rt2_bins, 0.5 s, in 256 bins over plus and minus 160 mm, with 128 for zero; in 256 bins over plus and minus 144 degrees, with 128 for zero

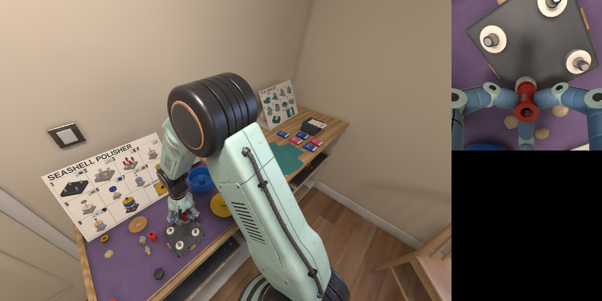R 420 44 919, 0 0 -100, 86 51 0, 19, tips 0 -18 132, 15 8 132, -16 8 132. Base. Camera 34 154 1571, 58 -50 -64, -65 -76 0

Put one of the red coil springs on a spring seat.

0 128 128 128 128 128 128 193 128 118 131 140 135 131 118 134 131 128 128 128
